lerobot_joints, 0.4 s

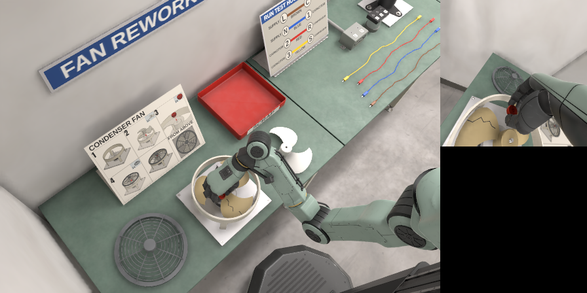R joints -9 14 114 36 -109 -51, 507 193 179, 0 0 -100, 20 98 0, 18, tips 19 37 148, 28 76 150, 5 74 149, -16 70 146. Torso joints 771. Base. Camera 204 535 1406, 33 -33 -89, -64 -77 5
{"j1.pos": -9.4, "j2.pos": 13.9, "j3.pos": 114.3, "j4.pos": 36.3, "j5.pos": -109.1, "j6.pos": -51.0, "grip.pos": 16, "thumb_x.pos": 19.4, "thumb_y.pos": 37.3, "thumb_z.pos": 148.1, "index_x.pos": 28.0, "index_y.pos": 75.8, "index_z.pos": 150.3, "middle_x.pos": 5.1, "middle_y.pos": 73.9, "middle_z.pos": 149.0, "ring_x.pos": -15.9, "ring_y.pos": 70.1, "ring_z.pos": 145.5, "t1.pos": 770.9, "forward.pos": 0.0, "left.pos": 0.0, "turn_left.pos": 0.0}

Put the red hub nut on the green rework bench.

{"j1.pos": -23.8, "j2.pos": 8.3, "j3.pos": 122.2, "j4.pos": 25.2, "j5.pos": -101.1, "j6.pos": -32.7, "grip.pos": 3, "thumb_x.pos": 21.4, "thumb_y.pos": 52.9, "thumb_z.pos": 143.3, "index_x.pos": 27.1, "index_y.pos": 63.9, "index_z.pos": 146.5, "middle_x.pos": 5.9, "middle_y.pos": 70.7, "middle_z.pos": 147.5, "ring_x.pos": -16.0, "ring_y.pos": 70.1, "ring_z.pos": 145.5, "t1.pos": 770.9, "forward.pos": 0.1, "left.pos": 0.0, "turn_left.pos": 0.0}
